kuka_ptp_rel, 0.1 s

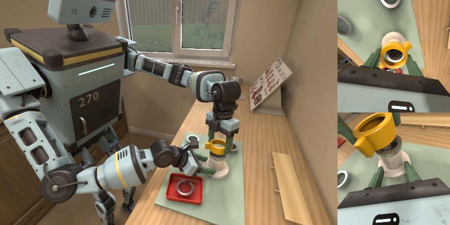R joints 54 12 -49 85 -148 43 4, 598 39 36, 61 60 -52, 70 -71 0, 56. L joints 94 8 -68 52 -111 94 102, 620 78 116, 3 -7 -100, 88 -47 6, 68. Torso joints 477. Base. Camera 707 -431 537, -44 75 -49, 87 50 -3

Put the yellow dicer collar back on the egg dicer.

R: GRIP(55.8)
L: PTP_REL {A1 -0.06, A2 -0.28, A3 -0.08, A4 -0.33, A5 -0.08, A6 -0.19, A7 -0.02}
L: GRIP(59.0)
